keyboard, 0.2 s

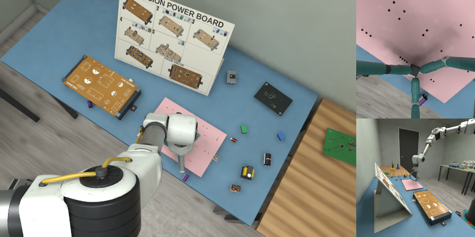R 30 970 219, 0 100 0, 91 0 -41, 18, tips 0 -15 166, 14 8 167, -13 7 167. Base. Camera 983, 3 94 34, 100 -3 0

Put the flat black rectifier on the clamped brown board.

> a25 r15 w12 q7 x15
